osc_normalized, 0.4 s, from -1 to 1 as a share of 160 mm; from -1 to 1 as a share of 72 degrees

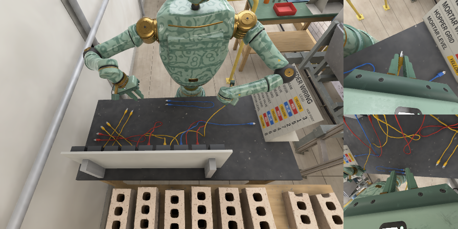R 369 -287 313, -1 35 -94, 6 -94 -35, 26. L 244 230 80, -41 36 -84, 64 77 2, 13. Base. Camera 859 -71 969, -51 -7 -86, -1 100 -7

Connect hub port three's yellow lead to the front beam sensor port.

[0.000, 0.000, 0.000, 0.000, 0.000, 0.000, 0.53, 0.175, -0.330, 0.251, -0.072, -0.185, 0.465, 1.00, 0.000, 0.000, 0.000]
